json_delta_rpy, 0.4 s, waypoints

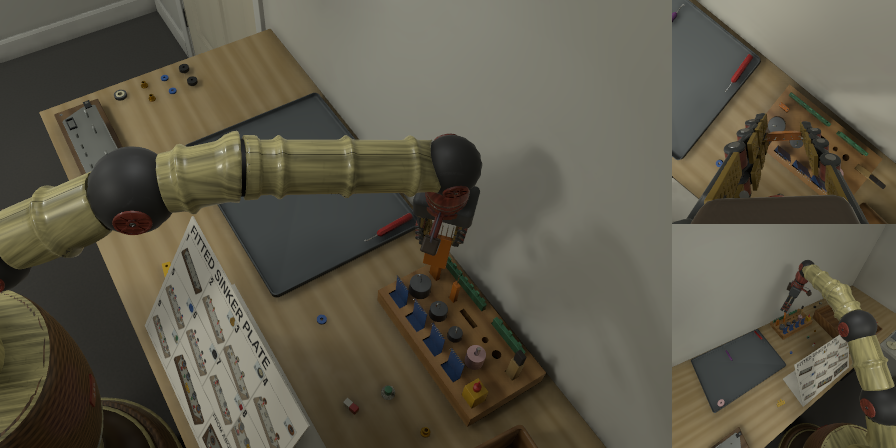R 882 12 235, 15 24 -96, 85 -52 0, 41. Base. Camera 565 -600 1196, 12 57 -81, 98 -22 -1

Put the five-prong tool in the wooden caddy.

{"arm": {"position": {"x": 47.5, "y": -62.0, "z": -60.0}, "rotation": {"roll": 2.6, "pitch": -3.0, "yaw": -31.8}, "grip": 0.23}, "base": {"forward": 0.4, "left": -0.9, "turn_left": 0.0}}
